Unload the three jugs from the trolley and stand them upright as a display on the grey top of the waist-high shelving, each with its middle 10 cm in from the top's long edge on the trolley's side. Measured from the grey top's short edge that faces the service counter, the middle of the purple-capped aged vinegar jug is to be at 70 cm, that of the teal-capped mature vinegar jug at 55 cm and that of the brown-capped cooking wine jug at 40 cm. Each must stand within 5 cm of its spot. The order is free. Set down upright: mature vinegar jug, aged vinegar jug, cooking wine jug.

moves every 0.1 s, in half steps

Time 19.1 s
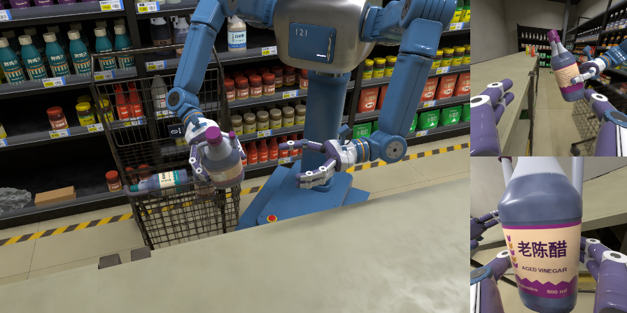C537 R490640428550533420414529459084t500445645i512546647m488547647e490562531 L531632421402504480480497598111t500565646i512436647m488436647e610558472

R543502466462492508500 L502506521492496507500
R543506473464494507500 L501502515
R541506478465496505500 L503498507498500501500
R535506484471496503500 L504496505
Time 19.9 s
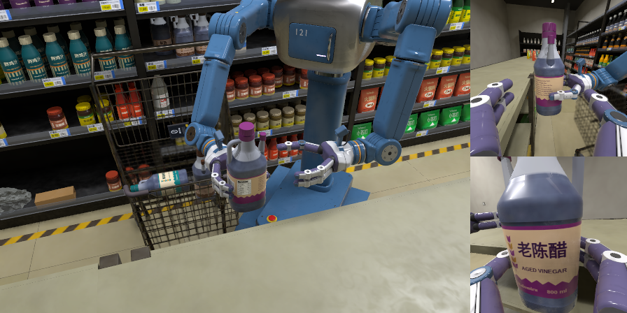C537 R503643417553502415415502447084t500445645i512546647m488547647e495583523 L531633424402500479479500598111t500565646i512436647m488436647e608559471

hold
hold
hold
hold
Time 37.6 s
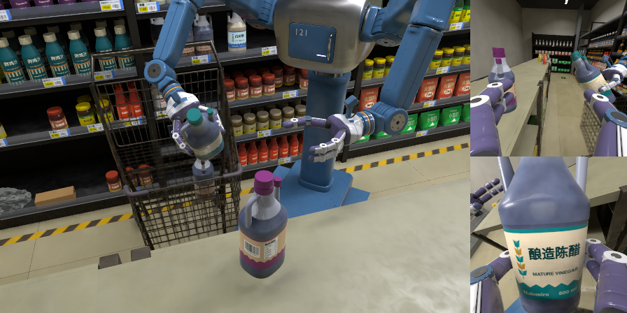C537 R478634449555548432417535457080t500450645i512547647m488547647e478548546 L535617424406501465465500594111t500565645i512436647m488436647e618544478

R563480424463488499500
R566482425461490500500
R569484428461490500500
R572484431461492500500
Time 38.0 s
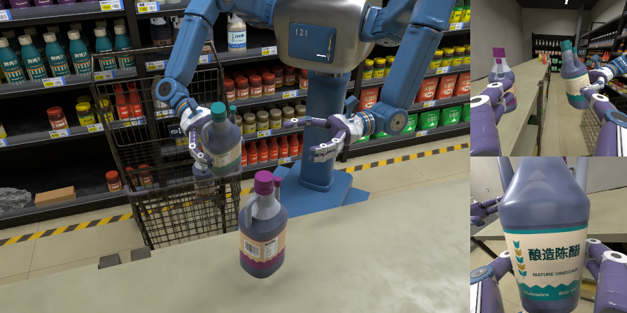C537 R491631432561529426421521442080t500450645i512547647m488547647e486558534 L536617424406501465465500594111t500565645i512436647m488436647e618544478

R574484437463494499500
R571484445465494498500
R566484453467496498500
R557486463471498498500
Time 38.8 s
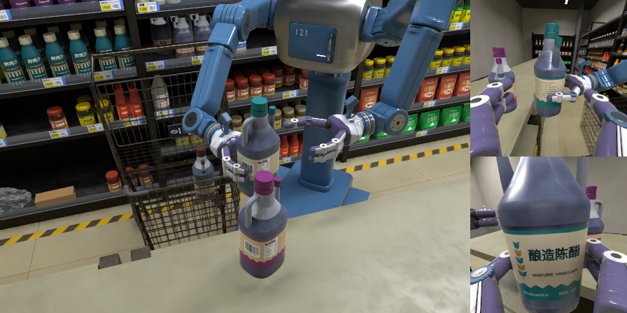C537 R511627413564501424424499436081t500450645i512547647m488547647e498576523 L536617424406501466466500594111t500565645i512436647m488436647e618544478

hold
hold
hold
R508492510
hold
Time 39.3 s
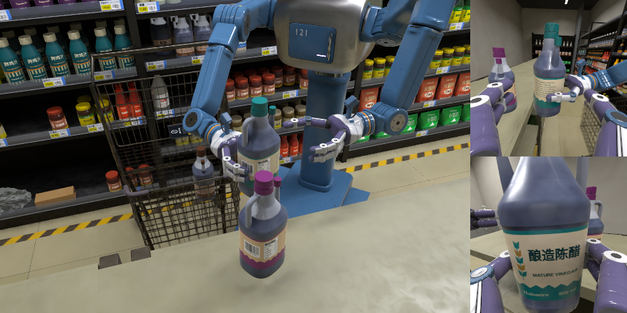C537 R511627413564501423423499436081t500450645i512547647m488547647e498576523 L536617424406501466466500594111t500565645i512436647m488436647e618544478

R511490511 L507496506
hold
L507496506
hold
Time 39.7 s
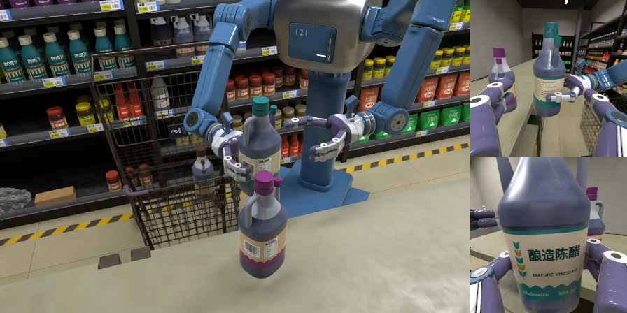C537 R512627413564501423423499436081t500450645i512547647m488547647e499576523 L536617424406501466466500594111t500565645i512436647m488436647e618544478

R506492510
L501496504
L489496498
L471496492498500501500
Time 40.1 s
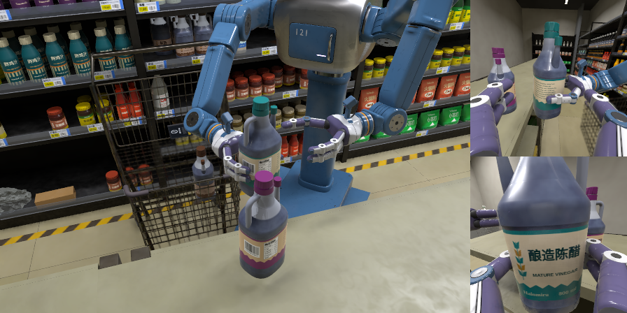C537 R512627413564501423423499436081t500450645i512547647m488547647e499576523 L534617423406500465465500594111t500565645i512436647m488436647e616544479

L454498488497500499500
L442498484
L440496484496498501500
L442496484496498501500
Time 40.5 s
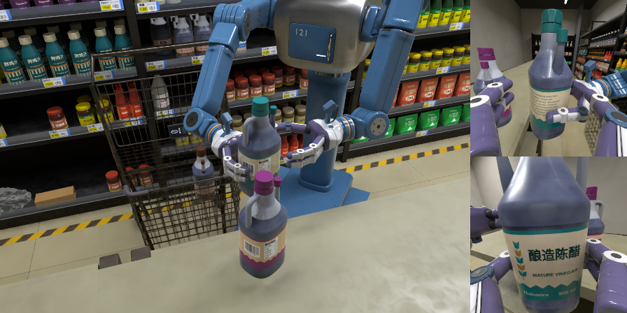C537 R512627413564501423423499436081t500450645i512547647m488547647e499576523 L521617419406500465465502594111t500565645i512436647m488436647e602546480

L447496486
L457496489497500499500
L465496492
L474496495
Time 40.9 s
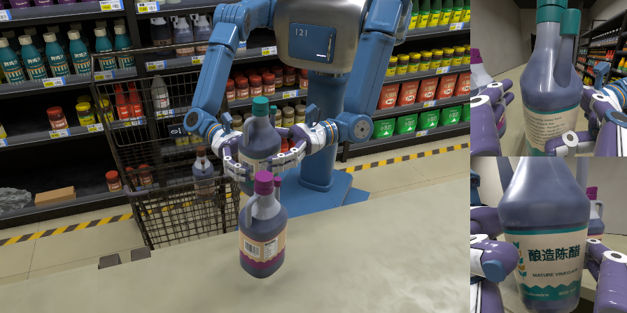C537 R512627413564501423423499436081t500450645i512547647m488547647e499576523 L511617415406500466466503594111t500565645i512436647m488436647e592550481

L487496501
L500496504
hold
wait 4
L503494507
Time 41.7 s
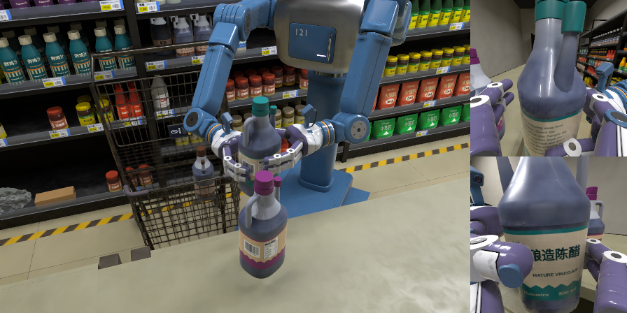C537 R512627413564501423423499436081t500450645i512547647m488547647e499576523 L510617415406500465465503594111t500565645i512436647m488436647e591550482

hold
hold
hold
L502496506t500488500i500512500m500511500
hold
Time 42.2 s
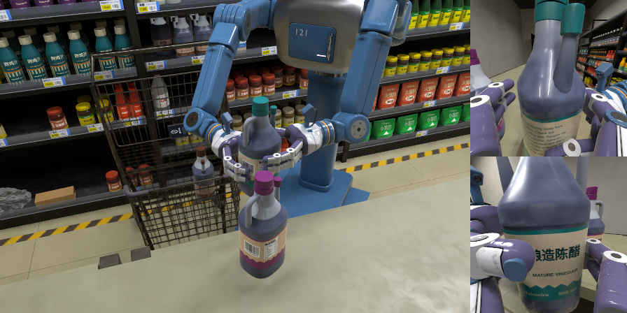C537 R512627413564501423423499436081t500450645i512547647m488547647e499576523 L510617415406500465465503594100t500559645i512442647m488442647e591550482

Lt500490500i500512500m500511500
Lt500494500i500512500m500511500
Lt500496500i500512500m500511500
Lt500495500i500499500m500511500
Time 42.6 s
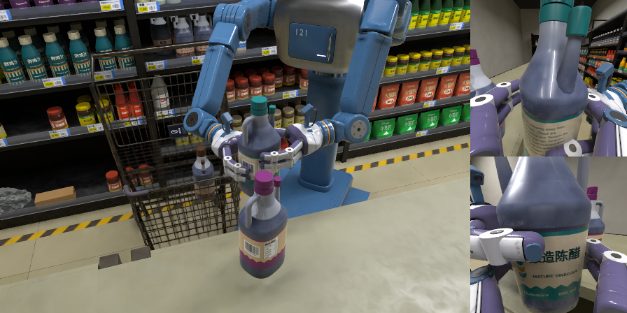C537 R512627414564501423423499436081t500449645i512547647m488547647e499576523 L510617414406500465465503594081t500551645i512453647m488453647e591550482

Lt500493500i500497500m500498500
Lt500497501i500506500m500505500
Lt500481499i500521498m500519498
Lt500466494i500533495m500534494
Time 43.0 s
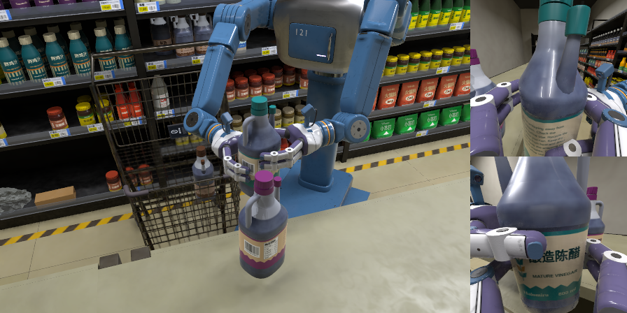C537 R512627414564501423423499436081t500449645i512547647m488547647e499576523 L510617415406500465465503594078t500548646i512454647m488453647e591550482

Lt500460491i500535494m500536493
Lt500459490i500537493m500538492
Li500537492
hold
L503498507m500539492
R507494512t500523498i500480498m500480498
Rt500499500i500499500m500499500
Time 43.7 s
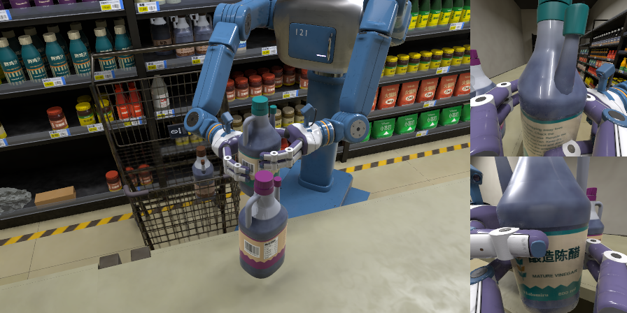C537 R512627413564501423423498436081t500449645i512547647m488547647e499575523 L510617414406500465465503593075t500546645i512453646m488453647e590550482

Rt500498500i500502500m500502500
Rt500497500i500504500m500504500
Rt500492500i500511500m500511500
Rt500485500i500516500m500517500
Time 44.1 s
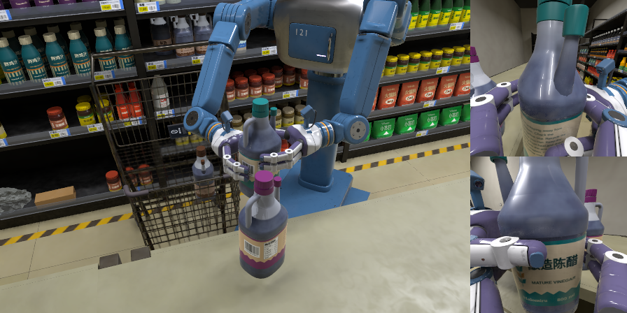C537 R512626413564501423423498436091t500444645i512552647m488552647e499575523 L510618415406500465465503594075t500546645i512453646m488453647e590551482

Rt500489500i500512500m500512500
R506498510t500495500
Rt500501500
hold
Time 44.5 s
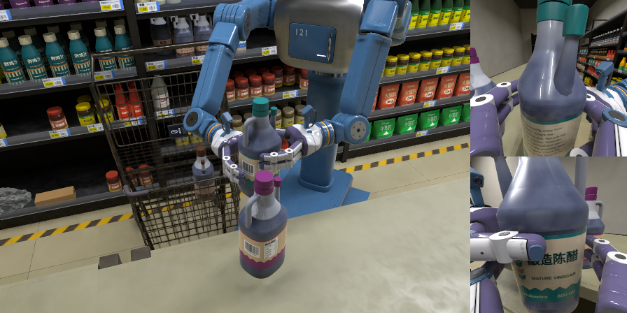C537 R512627413564501423423499436112t500434645i512563647m488563647e499576523 L510617415406500465465503594075t500546645i512453646m488453647e590551482

hold
hold
R500494517 L510492498500498500500
R490494530 L527494485499494498500
R476496544 L544496470500490496500
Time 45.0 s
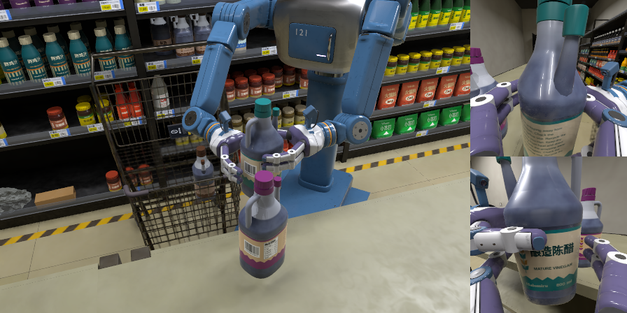C537 R510627415564501423423499436112t500435645i512563647m488564647e498574524 L512617413407500463463503593075t500546645i512453646m488453647e592550481

R465496554503498501500 L561498459502486495500
R454498563510498503500 L573496450503484497500
R448502571519498505500 L577498445504482499500
R450504571527498509500 L575498443504484499500
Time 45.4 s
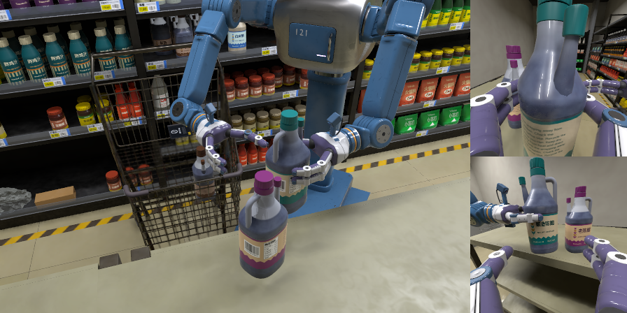C537 R500628427564508424424502435112t500435645i512563647m488564647e491566529 L526618401412503453453502588075t500546645i512453646m488453647e604551477

R455506562532498511500 L568502448502486499500
R459508554535500512500 L562504448503486501500
R464508550535502514500 L554506451501488502500
R464508550535502514500 L549504453498490501500
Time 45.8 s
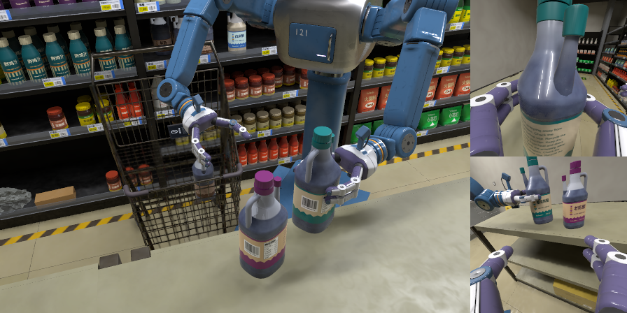C537 R490631438563532429423511437112t500435645i512563647m488564647e485556536 L539621389416504446446500584075t500546645i512453646m488453647e612555473

R463506553534502515500 L545508461498492501500
R462506557534504515500 L533514474500494500500
R463508566536504516500 L522524485500496500500
R463510572536504516500 L513526495
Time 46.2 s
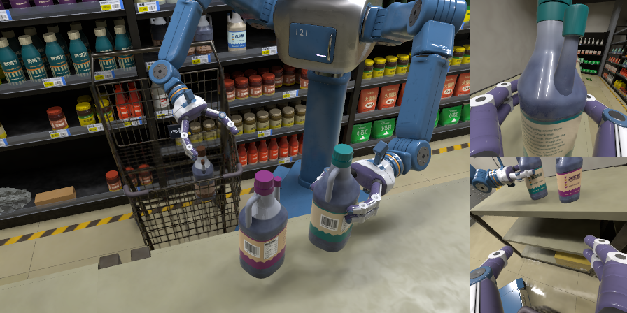C537 R481634449556555438420518443112t500435645i512563647m488564647e482548543 L546625381418503442442500582075t500546645i512453646m488453647e615561470

R466514578536504516500 L508526503
R471518580536504516500 L505522507
R473518581534504517500 L503514507
R476520582535506519500 L503508507
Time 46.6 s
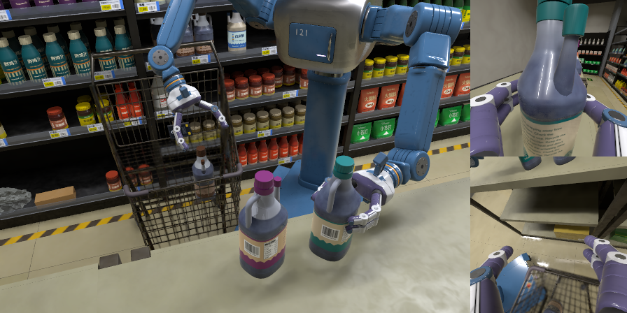C537 R474639466547575454416522451112t500435645i512563647m488564647e480541551 L547630380419502442442500581075t500546645i512453646m488453647e614566468

R478522581535508519500
R479524583534508521500
R477526586533508524500
R482528586532508522500
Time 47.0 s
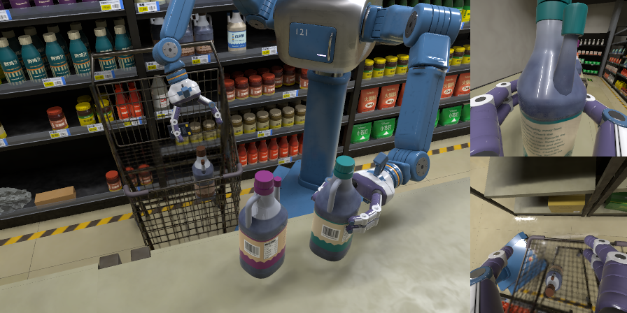C537 R468644483531590471410519461112t500435645i512563647m488564647e480535557 L547630381419502442442500581075t500545645i512453646m488453647e614566468

R487530589532508522500
R491532589533506524500
R496534589532506522500
R498534589532506522500
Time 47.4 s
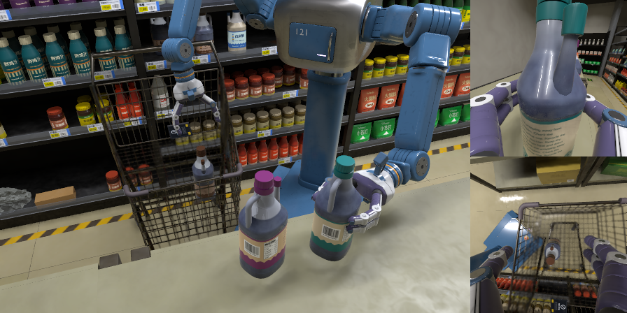C537 R466652502515598490405511470112t500435645i512563647m488564647e482532560 L547630381419502442442500581075t500545645i512453646m488453647e614566468

R497534587532506522500
R498534578529504521500
R496534568524504517500
R496534551518502512500
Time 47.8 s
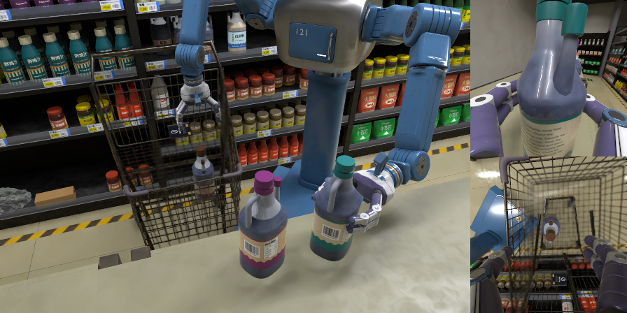C537 R465659518501600509403503474112t500435645i512563647m488564647e483532558 L547630381419502442442500581075t500545645i512453646m488453647e614566468

R498536533512500508500
R497528520506500504500 L500508504
R497514510
hold
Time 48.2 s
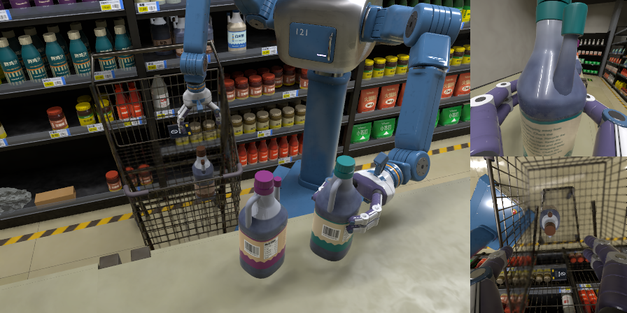C537 R464664522498599514403501475112t500435645i512563647m488564647e483535555 L547630381419502442442500581075t500545645i512453646m488453647e614566468

R500500504
hold
R498504505t500513501i500489500m500489500 Lt500480498i500520498m500521498
R496516506 Lt500499500i500500501m500500501
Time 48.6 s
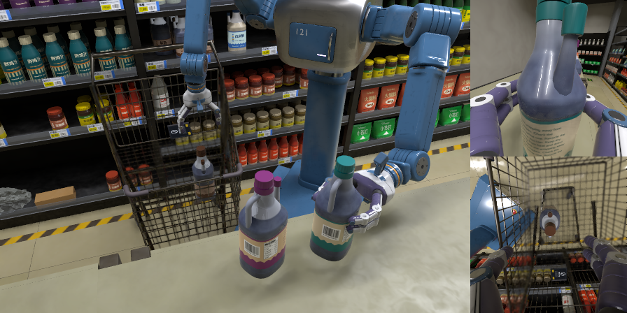C537 R464665522498599514403501475107t500437645i512561647m488561647e483535555 L547630381419502442442500581075t500545645i512453646m488453647e614566468

R497528508t500511500i500489499m500490499 Lt500502500i500498500m500498500
R497536508t500505500i500489500m500490500 Lt500504500i500497500m500497500
R495542510501502502500t500503500i500488500m500489500 Lt500512500i500491500m500491500
R496544512t500504500i500488500m500488500 Lt500520500i500481499m500481499
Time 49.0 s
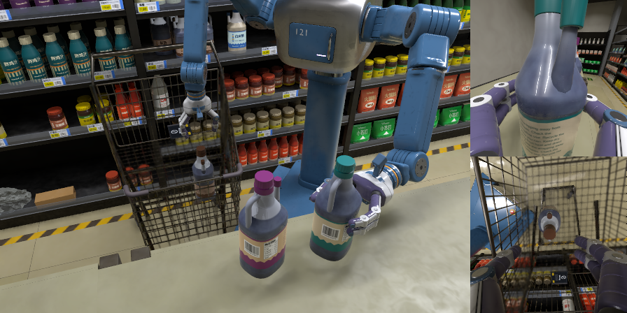C537 R464673523498599514403501475082t500448646i512546647m488547647e480541551 L547632381419503442442500581086t500551645i512448647m488448647e613567468

R498542511t500507500i500489500m500488500 Lt500515501i500487500m500487500
R498542511t500508500i500495500m500495500 Li500494499m500494499
R495540510t500509500i500495500m500495500 Li500501500m500501500
R496536512t500508500
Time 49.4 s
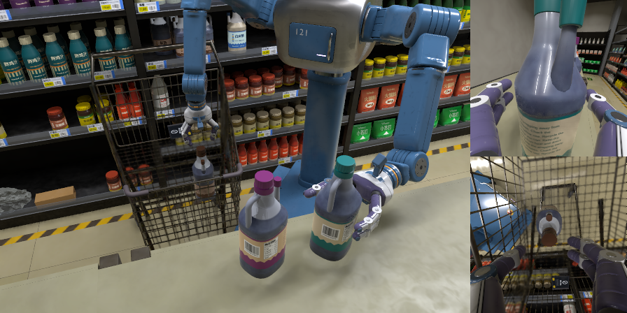C537 R463682524498599514403501476064t500457646i512537647m488538647e477548547 L547632381419503442442500581113t500566646i512435646m488435647e613567468

R498532511t500501500i500496500m500495500
R498530511501502502500t500514498i500487498m500486498
R497528510t500506499i500496499m500496499
R498526511t500518496i500490498m500490498 Lt500499500
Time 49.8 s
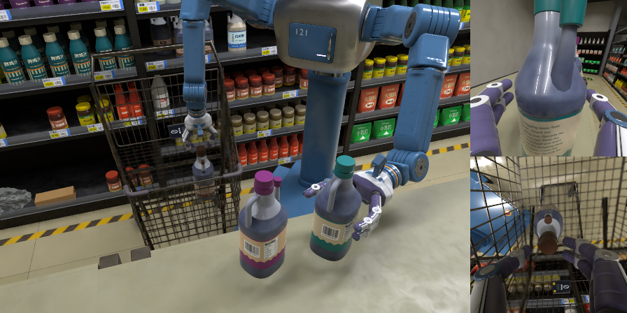C537 R463689525497599515403501476044t500467645i512528646m488528646e475554545 L547632381419503442442500581113t500566646i512436646m488436647e613567468

R498524511t500497501i500507501m500507501
R497520510
R497518510
R500516511t500496500
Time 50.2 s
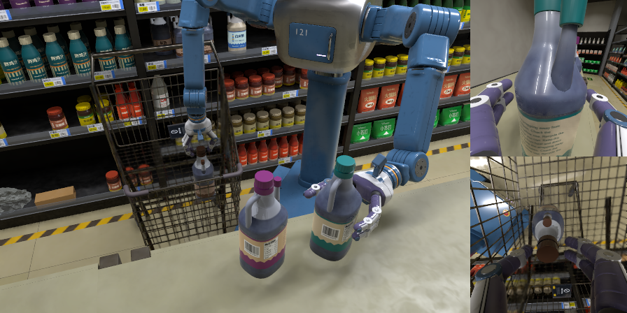C537 R462694526497599515403501476051t500466646i512534646m488534647e474558543 L547632381419503442442500581112t500565646i512436646m488436647e613567468

R500514511
R499510509
R499506509
hold
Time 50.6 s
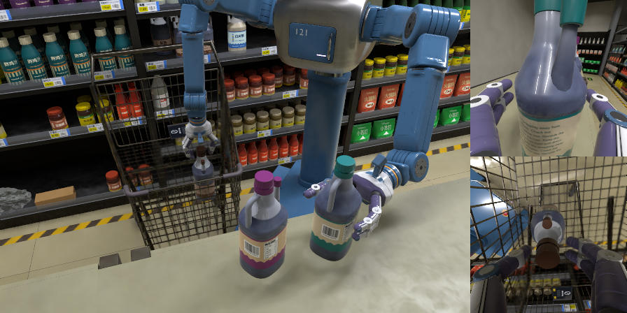C537 R462697526498599515403501476054t500464645i512535647m488535647e474560542 L547632381419503442442500581112t500565646i512436646m488436647e613567468

hold
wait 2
R498498507
R496500506 L503500501
hold
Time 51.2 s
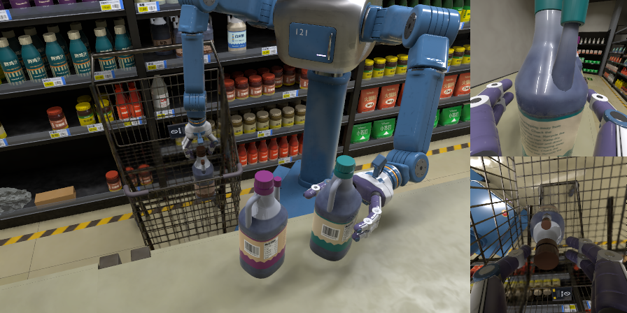C537 R462697526497599514403501476054t500464645i512535647m488535647e474560542 L547632380419503442442500581112t500565646i512436646m488436647e613567468

hold
hold
Rt500506500i500494500m500494500
Rt500512500i500488500m500488500
Rt500512500i500488500m500488500
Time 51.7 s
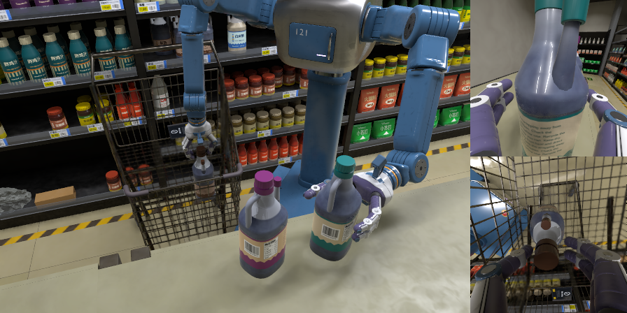C537 R462697526497599515403501476044t500469645i512530647m488530647e473561542 L547632380419503442442500581112t500565646i512436646m488436647e613567468

Rt500512500i500488500m500488500
Rt500512500i500488500m500488500
Rt500503499i500498499m500498499
Rt500512494i500492496m500492496
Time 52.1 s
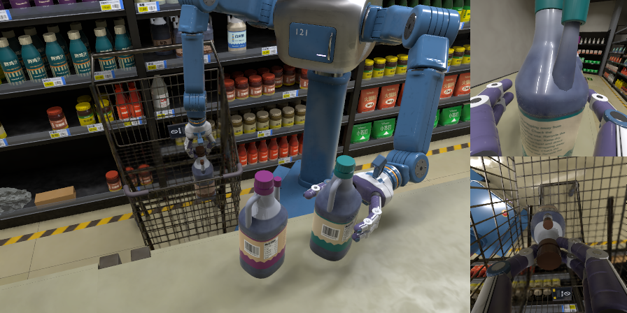C537 R462697526497599515403501476022t500479646i512519647m488518647e473560542 L547632380419503442442500581112t500565646i512436646m488436647e613567468

Rt500526486i500482491m500483491
Rt500534480i500474488m500475488
Rt500532481
Rt500531483i500474489
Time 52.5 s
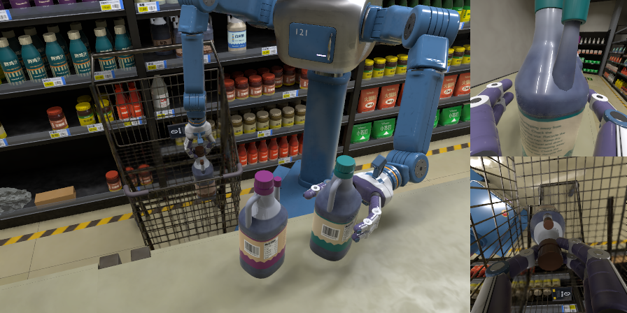C537 R462697526497599514403501476018t500482643i512518645m488516645e473561542 L547632380419503442442500581112t500565646i512436646m488436647e613567468

Rt500525488i500478492m500481493
Rt500523490i500481493m500483494
L507496506
R499486509t500525488i500479491m500481492 L522494513
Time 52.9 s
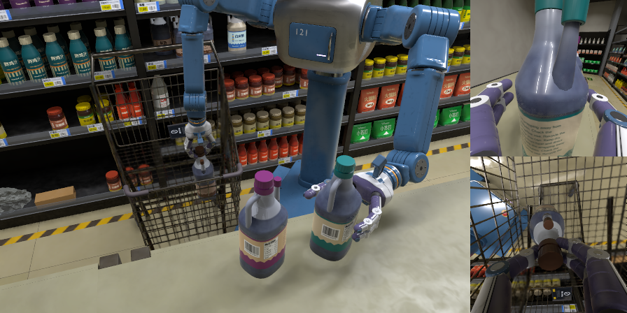C537 R462697526497599514403501476018t500482644i512518646m488516645e474560542 L547632381419503442442500581112t500565646i512436646m488436647e613567468

R498472507t500528485i500476490m500478490 L539492524499498498500
R497452503499502503500t500525488i500479492m500481492 L556490539499500498500
R500436500500504504500t500528485i500476490m500478490 L563488553499504498500
R500418496500510504500t500531482i500474487m500475488 L553492565497510499500
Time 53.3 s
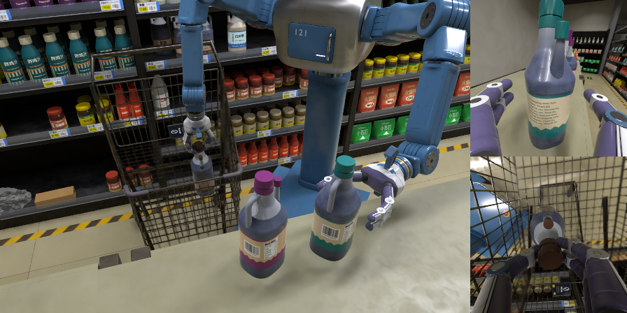C537 R461690525497599514403500478018t500482644i512518646m488516645e475554545 L556631388418504442442501582112t500565646i512436646m488436647e625562469

R499414487500514506500t500533481i500472486m500474487 L532500571497514499500
R498418479498518507500i500471486m500473487 L507508574497520499500
R498424473497522510500t500534480 L491512572497524499500
R499424470497526510500 L479514568497528499500
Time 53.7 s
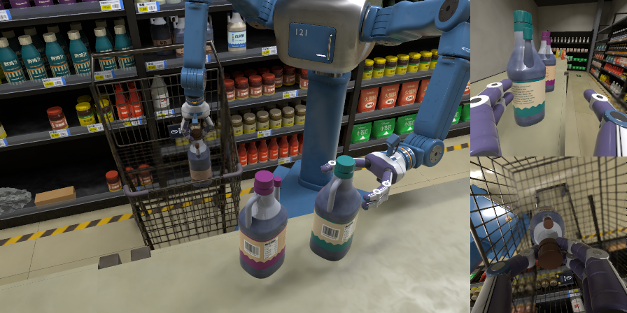C537 R461673520494599513401495491017t500482644i512518646m488516645e482541549 L557632403411503454454503589112t500565646i512436646m488436647e633560471

R504424471499526509500 L473512564497528499500
R506424470498524507500 L465508560497528497500
R507424467498524507500 L461506556497528497500
R508422465498524507500 L455504550499528496500
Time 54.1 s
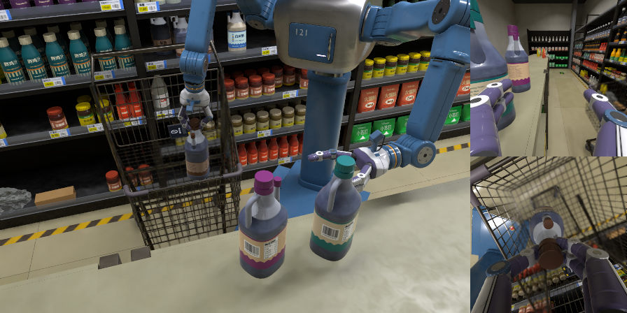C537 R462658512491599514401489510017t500483644i512518646m488516646e492533550 L549634416404504473473505596112t500565646i512436646m488436647e627561470

R511422462498522507500 L450502543500526496500
R515424460500522504500 L449498539500526496500
R518424457500522504500 L447498540500528496500
R519424454499522503500 L447500540500528496500
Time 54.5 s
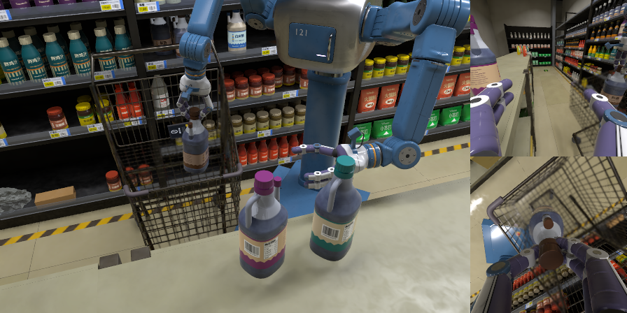C537 R464643503489598515405485526017t500483644i512518646m488516646e503529550 L536635425400507493494505600112t500565646i512436646m488436647e616560470

R520428452496522501500 L450502538500528496500
R522430446496524500500 L450500538499528496500
R526434441497524497500 L450502538499528496500
R530440433496524495500t500533481m500472486 L450502537501528497500
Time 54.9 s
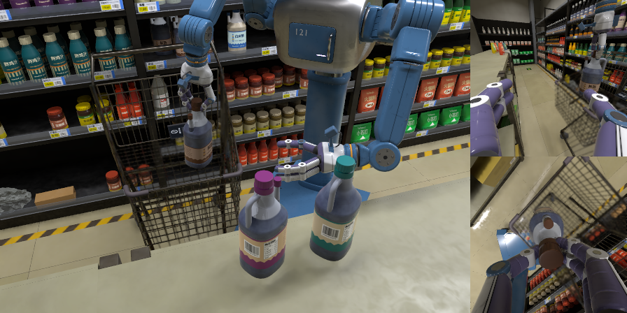C537 R469629490492599515411486543017t500483644i512517646m488516646e509529548 L525636433402510515515505599112t500565646i512436646m488436647e604563471

R531448430496522495500 L450502537503528497500
R532452428495522493500 L447502540501530497500
R531458435495520493500 L450502537501528497500
R529464442497518493500 L450500538501526497500
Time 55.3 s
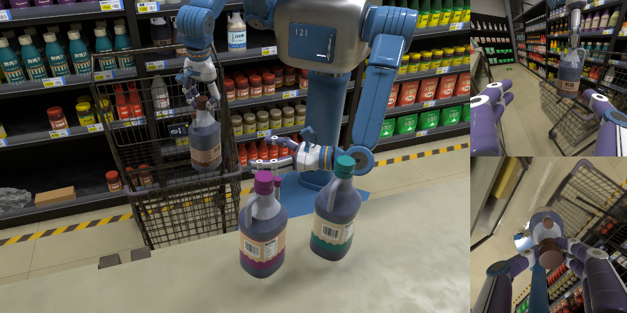C537 R475620474499599513418491557017t500482644i512517646m488516646e510535542 L513638440407512536536503593112t500565646i512436646m488436647e592569473

R526468451497516493500 L454498537501524497500
R521474464498514494500 L462498534501522497500
R519478476499510496500 L469498531501518497500
R513486491499506498500 L477496528502514499500
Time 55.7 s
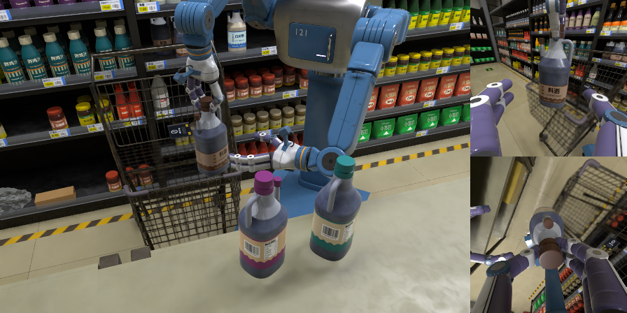C537 R479616464504599513425495566017t500482644i512517646m488516646e508541536 L503638447415514551551501586112t500565646i512436647m488436647e584575475

L483496524500512500500
L494498517500506500500
L502496510
hold
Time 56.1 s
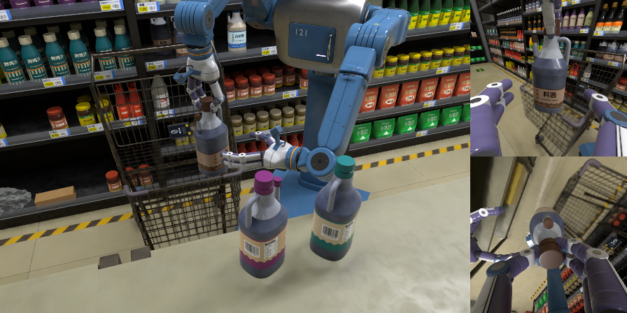C537 R479616464505599512425495567017t500482644i512517646m488516646e508542536 L501638449418514556556500583112t500565646i512436646m488436647e582578476

hold
hold
hold
hold
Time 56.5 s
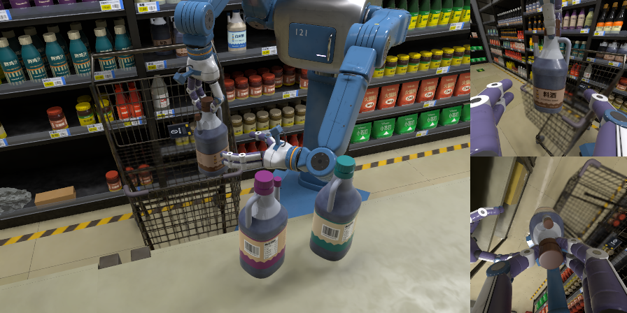C537 R479616464505599512425495566017t500482644i512517646m488516646e508542536 L501638449418514555556500583112t500565646i512436646m488436647e582578476

R508492510
hold
hold
R506494510
